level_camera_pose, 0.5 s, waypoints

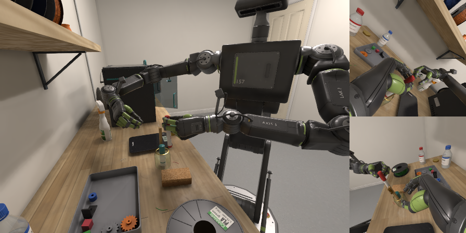R -162 257 620, 79 61 -6, -7 -2 -100, 24, tips 15 27 124, 24 67 126, 6 67 126, -10 40 66, -21 39 60. L -28 218 548, -71 10 70, 70 -6 71, 15, tips 15 -32 124, 23 -62 126, 5 -62 125, -10 -43 56, -22 -42 51. Camera 439, -1 35 94, 100 3 0
R460564405579561494493498400024t500500500i500500500m500500500r500500500l500500500 L493555387429510570570494571015t500500500i500500500m500500500r500500500l500500500

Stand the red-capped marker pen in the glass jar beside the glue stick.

R460564405579561494494498400025r500500499 L492555387428508568568491573000t502480493i498512496m500509496r500501500l501501501
